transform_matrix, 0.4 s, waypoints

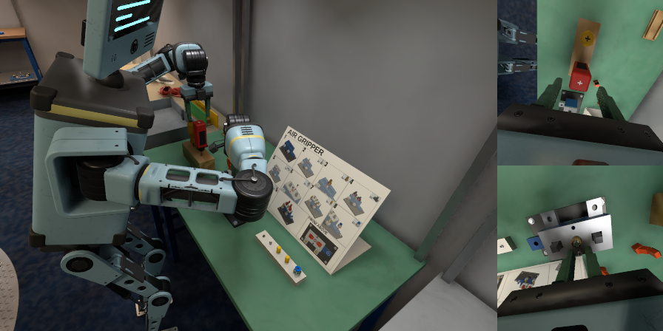R 423 -78 963, -2 0 -100, -21 98 1, 20. L 347 160 1106, -1 0 -100, 98 21 -1, 66. Base. Camera 165 -822 1578, 31 75 -58, 93 -36 3
right matrix: -0.977 -0.211 -0.018 0.423 -0.211 0.977 0.002 -0.078 0.017 0.006 -1.000 0.963; gripper: 0.020
left matrix: -0.209 0.978 -0.006 0.347 0.978 0.209 0.002 0.160 0.003 -0.006 -1.000 1.106; gripper: 0.066
base: 0.000 0.000 0.000

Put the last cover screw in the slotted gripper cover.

right matrix: -0.977 -0.211 -0.018 0.423 -0.211 0.978 0.003 -0.077 0.017 0.007 -1.000 0.971
left matrix: -0.209 0.978 -0.006 0.347 0.978 0.209 0.002 0.160 0.003 -0.005 -1.000 1.106
